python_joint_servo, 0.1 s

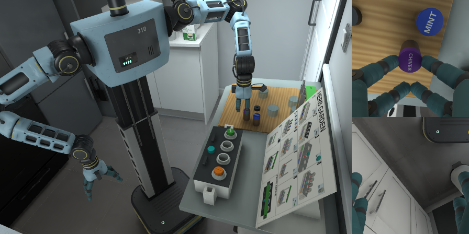R joints -10 84 -50 128 -141 53 149, 212 -319 -5, 0 0 -100, 0 100 0, 112, tips 19 -66 131, 19 66 131, -19 66 131, -19 -66 131. L joints 31 84 -64 123 -114 66 -7, 329 341 77, 0 0 -100, 66 -75 0, 24, tips 18 19 131, 19 -20 131, -19 -7 127, -19 8 127. Torso joints 903. Base. Camera 906 -324 761, -68 38 -62, 57 81 -14
right.servo_j([-0.180, 1.460, -0.864, 2.240, -2.462, 0.918, 2.602])
right.gripper.move(0.112)
right.move_thumb(0.019, -0.066, 0.131)
right.move_index(0.019, 0.066, 0.131)
right.move_middle(-0.019, 0.066, 0.131)
right.move_ring(-0.019, -0.066, 0.131)
left.servo_j([0.537, 1.470, -1.113, 2.143, -1.983, 1.147, -0.116])
left.gripper.move(0.024)
left.move_thumb(0.018, 0.019, 0.131)
left.move_index(0.019, -0.020, 0.131)
left.move_middle(-0.019, -0.007, 0.127)
left.move_ring(-0.019, 0.008, 0.127)
torso.move(0.903)
base.move(0.000, 0.000, 0.000)

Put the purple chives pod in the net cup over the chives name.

right.servo_j([-0.180, 1.460, -0.864, 2.239, -2.461, 0.917, 2.601])
left.servo_j([0.609, 1.463, -1.047, 2.218, -1.914, 1.281, -0.126])
left.gripper.move(0.009)
left.move_thumb(0.018, 0.010, 0.128)
left.move_index(0.019, -0.006, 0.126)
left.move_middle(-0.019, -0.006, 0.127)
left.move_ring(-0.019, 0.007, 0.127)
